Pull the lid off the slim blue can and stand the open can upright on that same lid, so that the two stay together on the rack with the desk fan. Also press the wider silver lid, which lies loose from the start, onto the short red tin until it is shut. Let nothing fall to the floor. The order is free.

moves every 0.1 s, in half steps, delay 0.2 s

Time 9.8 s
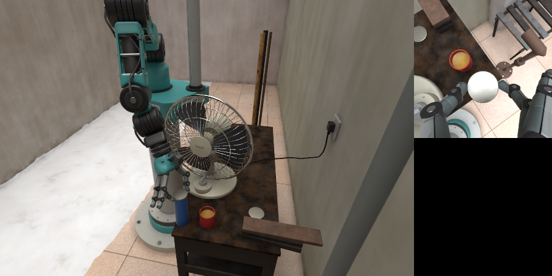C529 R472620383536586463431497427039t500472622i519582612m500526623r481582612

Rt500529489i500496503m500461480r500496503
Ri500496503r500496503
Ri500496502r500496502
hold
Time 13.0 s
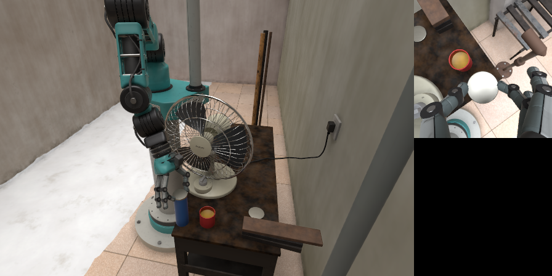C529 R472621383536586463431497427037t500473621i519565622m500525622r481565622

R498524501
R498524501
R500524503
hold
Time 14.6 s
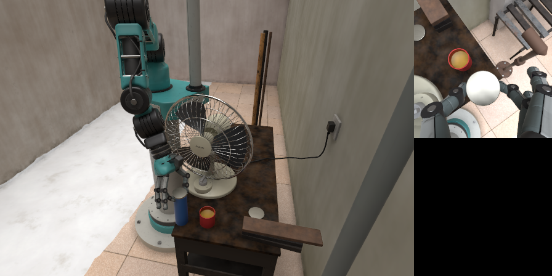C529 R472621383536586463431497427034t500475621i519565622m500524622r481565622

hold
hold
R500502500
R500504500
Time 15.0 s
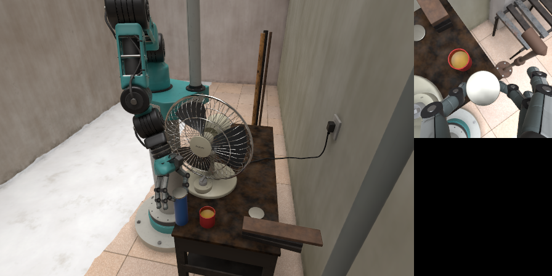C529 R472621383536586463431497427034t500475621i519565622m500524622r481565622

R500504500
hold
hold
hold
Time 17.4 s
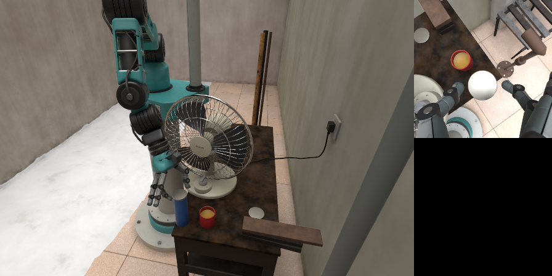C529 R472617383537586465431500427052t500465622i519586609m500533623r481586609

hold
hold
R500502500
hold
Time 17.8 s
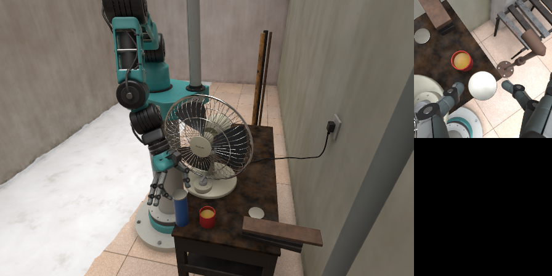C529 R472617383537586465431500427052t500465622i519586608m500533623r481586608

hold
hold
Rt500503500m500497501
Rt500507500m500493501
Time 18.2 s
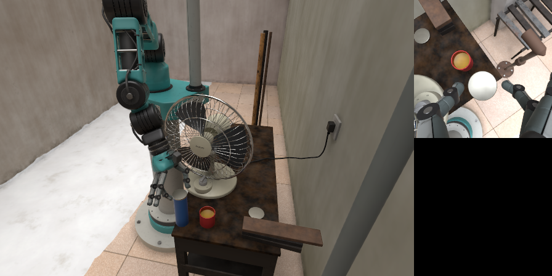C529 R472618383537586465431500427052t500465622i519586608m500533623r481586608

Rt500510500m500490501
Rt500512500m500488500
Rt500512500m500489500
Rt500508498i500499501m500489497r500499501
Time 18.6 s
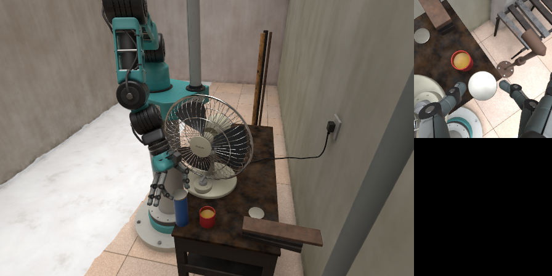C529 R472618383537586465431500427040t500471622i519586608m500526624r481586608

Rt500501500i500501500m500499500r500501500
Rt500506498i500500501m500491497r500500501
Rt500516495i500497503m500477491r500497503
Rt500526489i500495505m500464480r500495505
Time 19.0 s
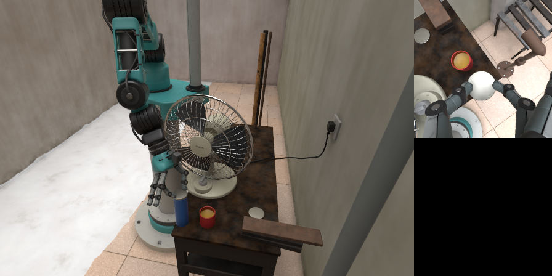C529 R472618383537586465431500427027t500478622i519587608m500520623r481587608

R500496500t500529486i500495504m500460475r500495504
R500490500i500495504r500495504
R500480500i500495504r500495504
R500470500i500495504r500495504
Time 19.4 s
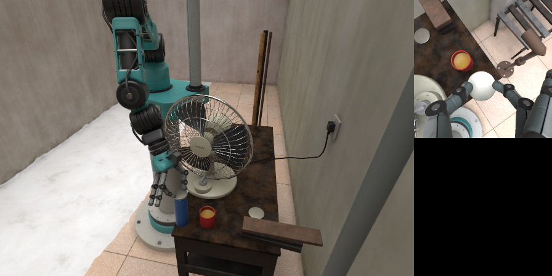C529 R472617383537586465431500427027t500478622i519581613m500520623r481581613

R500472500i500494504r500494504
R500484500
hold
Ri500497502r500497502
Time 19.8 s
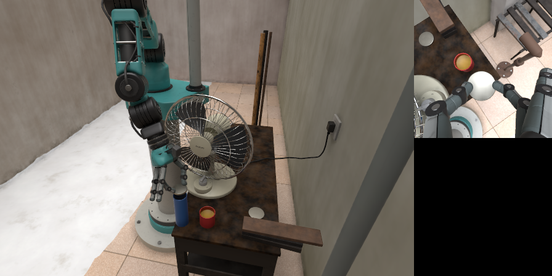C529 R472612383537586465431500427027t500478622i519576617m500520623r481576617

Ri500496502r500496502
Ri500510492r500510492
Ri500513491r500513491
Ri500514489r500514489
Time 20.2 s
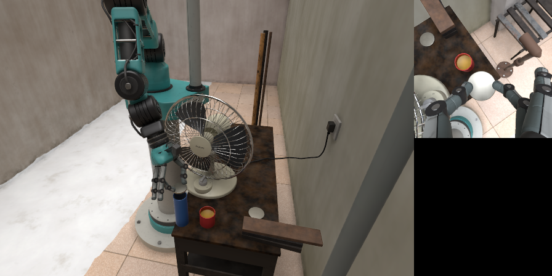C529 R472612383537586465431500427027t500478622i519572619m500520623r481572619

Ri500509493r500509493
hold
hold
hold
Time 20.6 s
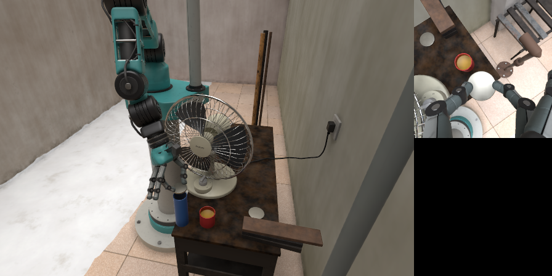C529 R472612383537586465431500427027t500478622i519587608m500520623r481587608

hold
hold
hold
R522498499499494498500
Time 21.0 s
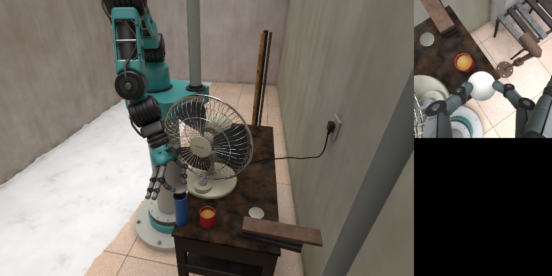C529 R472612383537586465431500427027t500478622i519588607m500520623r481588607

R545498496499486498500
R564512494500478500500
R572528493500476500500
R578544493500474500500
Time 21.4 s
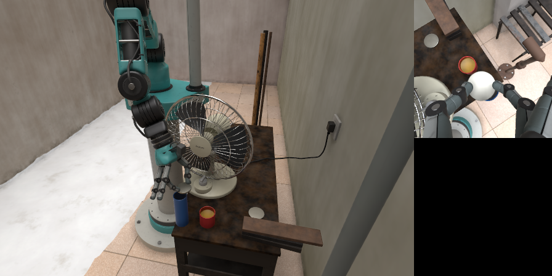C529 R478611382540586467436500423027t500478622i519588607m500520623r481588607

R578554493500472500500
R578562493500472500500
R575564493501472502500
R565564493500474503500
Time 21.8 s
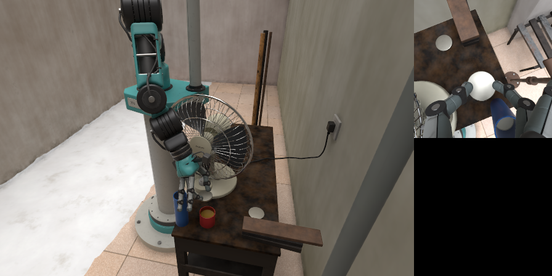C529 R494621381545586476453500412027t500478622i519588607m500520623r481588607

R554560494498474501500
R532552496499476498500
R515544496500478497500
R502540496500484497500
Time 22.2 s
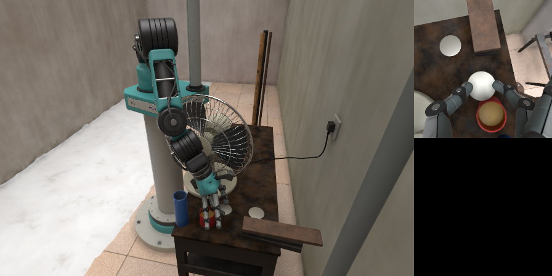C529 R508635380548587485471500404027t500478622i519588607m500520623r481588607

R500536497500490497500
R499530498
R500524500
R500518500
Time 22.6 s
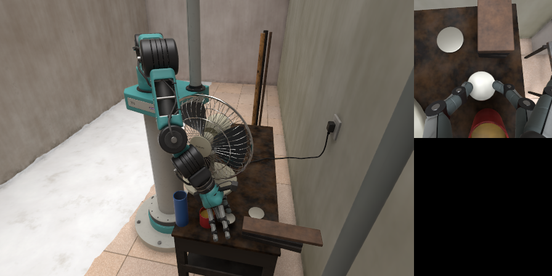C529 R509643379551586491482500402027t500478622i519588607m500520623r481588607

R500512500
hold
hold
hold
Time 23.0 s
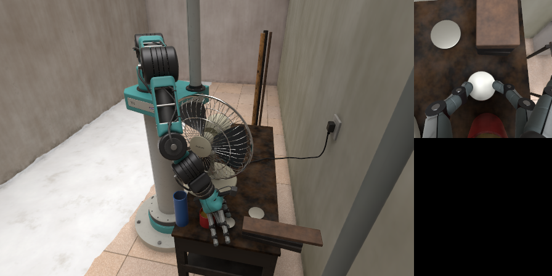C529 R509647379551586491482500402027t500478622i519588607m500520623r481588607

Rt500515495m500477491
Rt500501500m500499500
Rt500499500m500501500
hold
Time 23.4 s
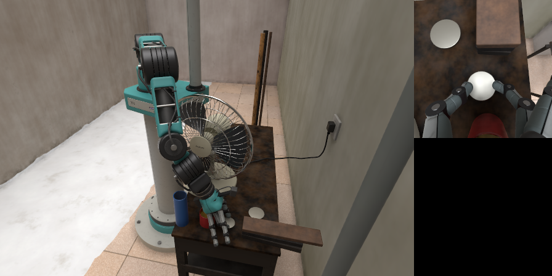C529 R509647379551586491481500402027t500478622i519588607m500520623r481588607

Rt500498500m500502500
Rt500496500m500504500
Rt500493500i500499501m500507500r500499501
Rt500491500m500509500
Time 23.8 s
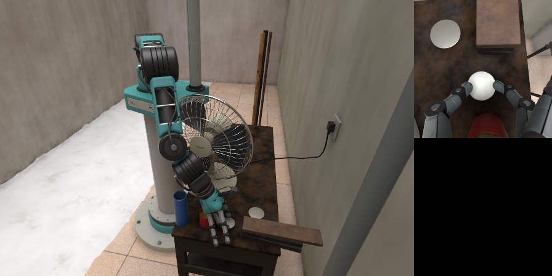C529 R509646379551586491481500402029t500477622i519588607m500521623r481588607

Rt500489500m500511500
Ri500499501r500499501
hold
hold
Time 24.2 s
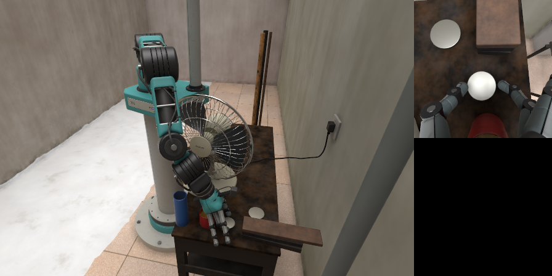C529 R509646379551586491481500402047t500468622i519587608m500531624r481587608

hold
hold
hold
hold
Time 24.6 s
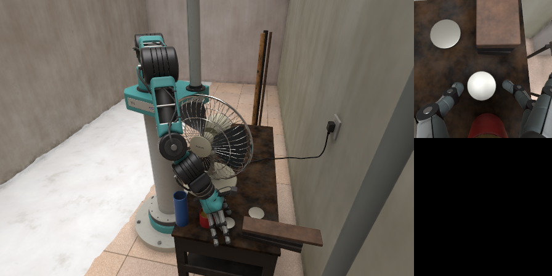C529 R509646379551586491481500402055t500465622i519586608m500534623r481586608

hold
hold
R500488500
R500468500500502503500
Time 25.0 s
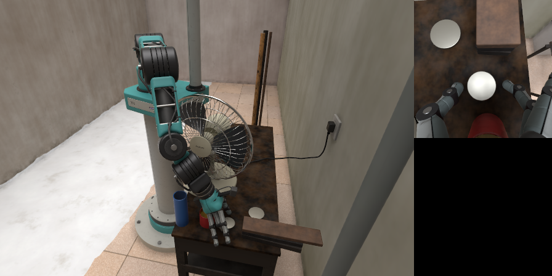C529 R509647379551586491481500402055t500464622i519586608m500534623r481586608

R496450501498510507500
R490438503496520508500
R470434503496528508500
R441432502497530502500
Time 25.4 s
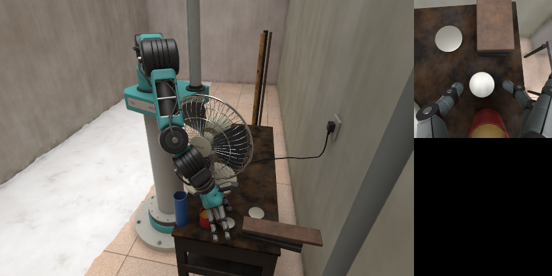C529 R508639379548587487477499403055t500464622i519586608m500534623r481586608

R420434501497528500500
R413438501498526497500
R415442504498524497500
R415448507499526498500
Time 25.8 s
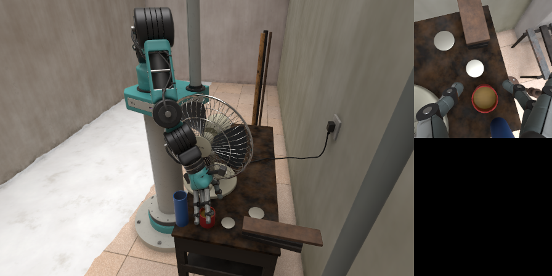C529 R495625380542587475457496410055t500464622i519586608m500534623r481586608

R422460510500526500500
R433476514502524499500
R453494514500522497500
R473510508500518497500
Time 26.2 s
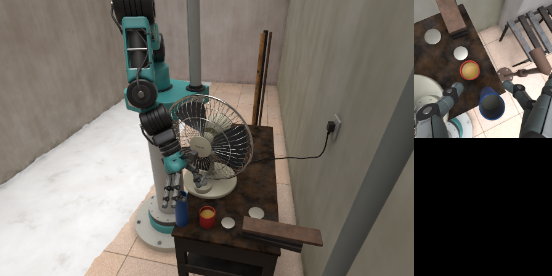C529 R477615381538586467440496420055t500464622i519586608m500534623r481586608

R488512504502512499500
hold
hold
R500500500500500500500
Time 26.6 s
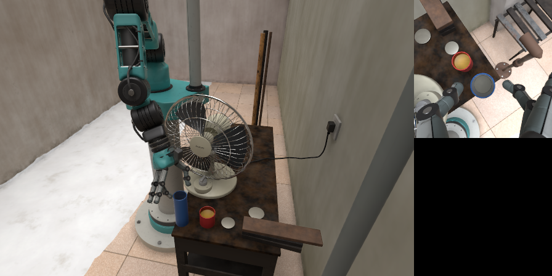C529 R472616383536586463431497427055t500464622i519586608m500534623r481586608

hold
R503510500
R503528500
R503538500
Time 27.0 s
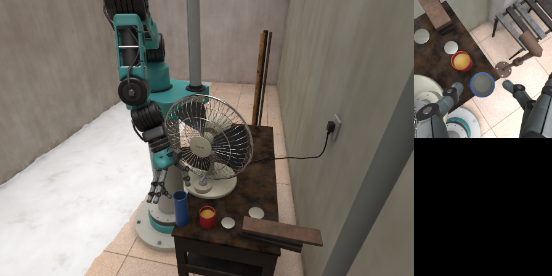C529 R472616383536586463431497427055t500464622i519586608m500534623r481586608

R500536500
R500526500
hold
hold
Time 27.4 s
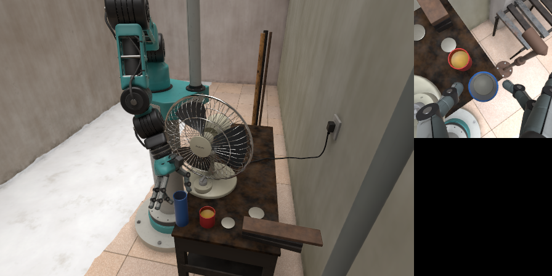C529 R472623383536586463431497427055t500464622i519586608m500534623r481586608

R500500500
hold
Rt500504500m500497500
Rt500505500m500495500
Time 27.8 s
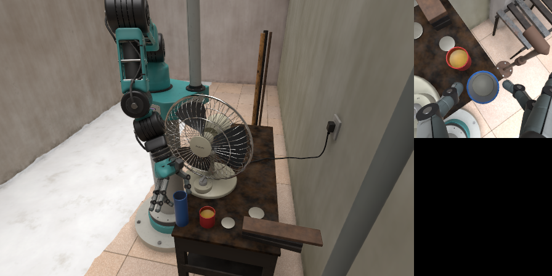C529 R472624383536586463431497427055t500464622i519586608m500534623r481586608

hold
Rt500505500m500495500
Rt500505500m500495500
Rt500505500m500495500
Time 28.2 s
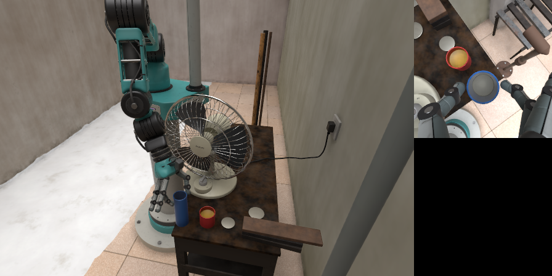C529 R472624383536586463431497427047t500468622i519586608m500530623r481586608

Rt500505500m500494500
Rt500505500m500494500
Rt500501499m500498499
Rt500511497i500498501m500483495r500498501
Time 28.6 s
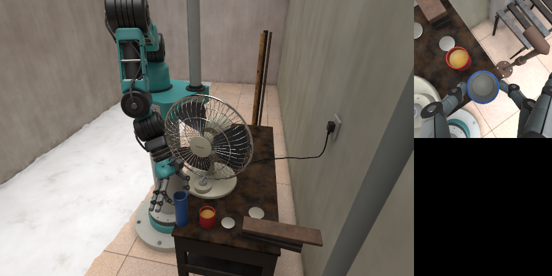C529 R472624383536586463431497427039t500472622i519586608m500526624r481586608

Rt500521493i500496503m500469487r500496503
Rt500528489i500495504m500461480r500495504
R500492500i500495504r500495504
R500476500500498500500t500527489i500495504m500461480r500495504
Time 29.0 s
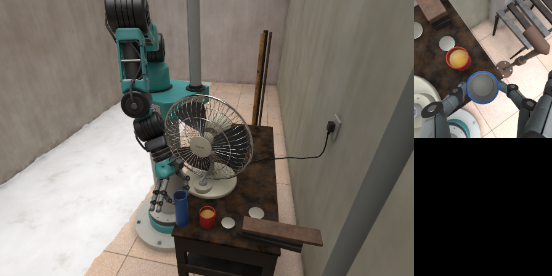C529 R472624383536586463431497427035t500474622i519583611m500524623r481583611

R506460495500492500500i500495504r500495504
R517448487500482500500i500494504r500494504
R534444479500476500500
R552444476500474500500i500494504r500494504
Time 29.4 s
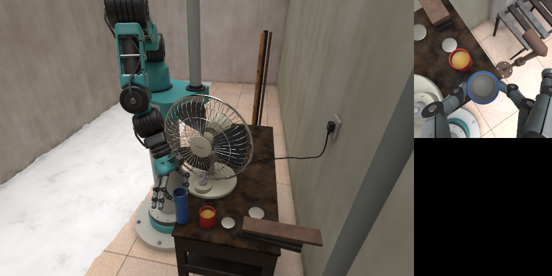C529 R473618382537586465434497425034t500475621i519578615m500524623r481578615

R569456478500474500500i500494503r500494503
R582472482500476500500i500494503r500494503
R590492489502478499500
R592504495500478497500i500495502r500495502
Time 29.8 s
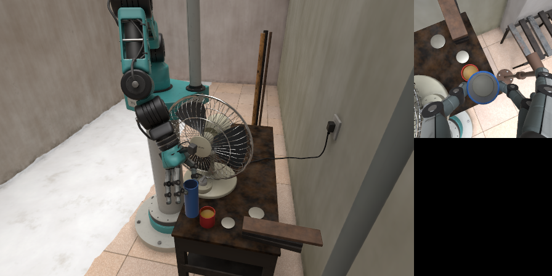C529 R485608377543586472450497414034t500475621i519571619m500524623r481571619

R584518501499476498500
R570534509500474500500
R548544514500474500500
R524546515499476498500
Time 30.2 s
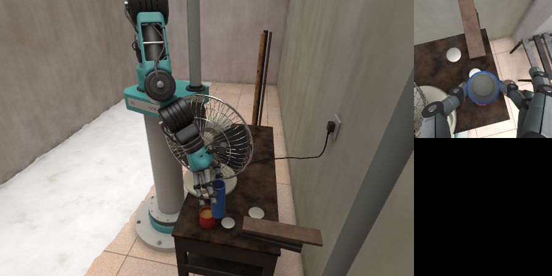C529 R504610377548586481466498406034t500475621i519566621m500524623r481566621

R507542510499482498500
R499532506500490500500
R498522501500496500500
R498510501500498500500
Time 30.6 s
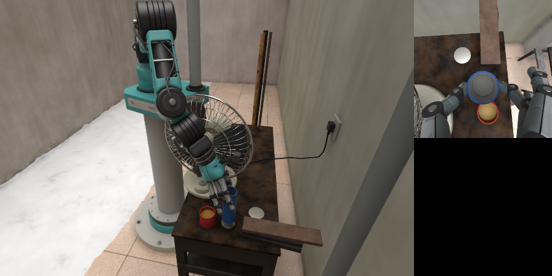C529 R509619380550586488481498402034t500475621i519565621m500524623r481565621

hold
hold
hold
R500502500
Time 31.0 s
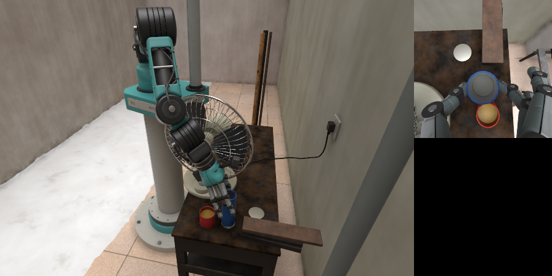C529 R509621380550586489482498402034t500475621i519565621m500524623r481565621

R500506500
R500508500
hold
R500502500
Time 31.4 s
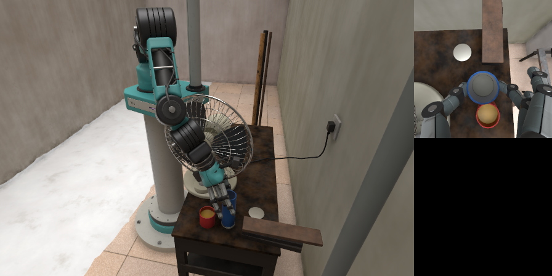C529 R509622380550586489482498402034t500475621i519565621m500524623r481565621

hold
hold
Rt500520493m500469487
Rt500507498m500488497
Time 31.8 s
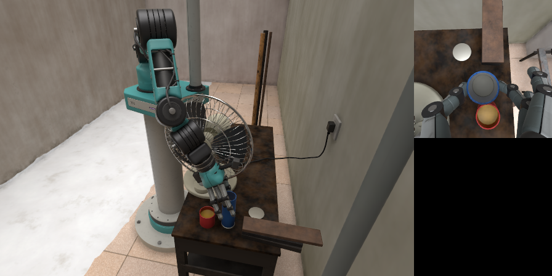C529 R509623380550586489482498402034t500475621i519565621m500524623r481565621

Rt500499500m500500501
Rm500501500
Rt500499500
R500502500m500500499
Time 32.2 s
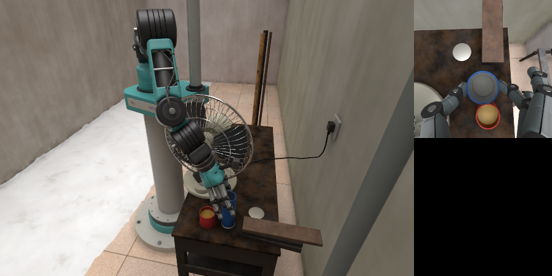C529 R509623380550586489482498402038t500473621i519565621m500526624r481565621

Rt500497500i500501499m500502500r500501499
Rt500493500i500508496m500507500r500508496
Rt500489500i500511494m500510500r500511494
Rt500493500i500515491m500507500r500515491
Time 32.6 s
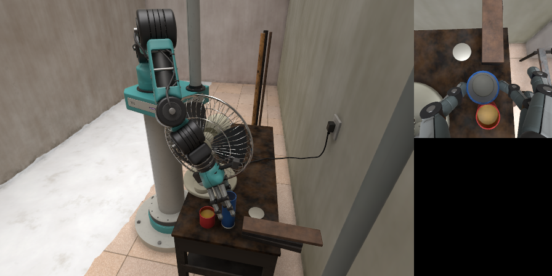C529 R509623380550586489482498402041t500471621i519566621m500527623r481566621

hold
Ri500508495r500508495
Ri500505496r500505496
Ri500505496r500505496
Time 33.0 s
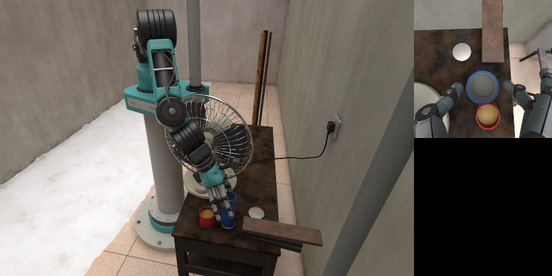C529 R509623380550586489482498402056t500464621i519580613m500535623r481580613

R500496500
R500476500
R500456500500502500500
R502454499502510503500
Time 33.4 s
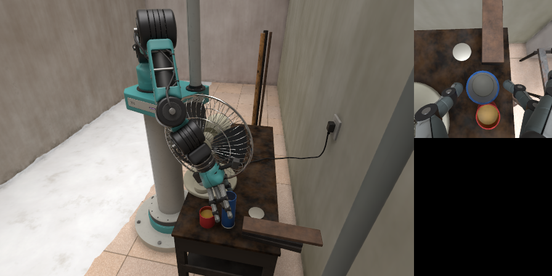C529 R509622380550586489482498402056t500464621i519585609m500535623r481585609

R504464499505520506500
R512474496507528510500
R517480492507532510500
R524484489507534510500
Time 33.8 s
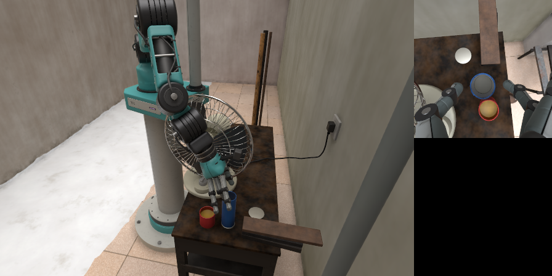C529 R509613380546587485472499404056t500464621i519586609m500535623r481586609

R527486487507534510500
R533490484506534511500
R537492482504534509500
R539496482504534509500
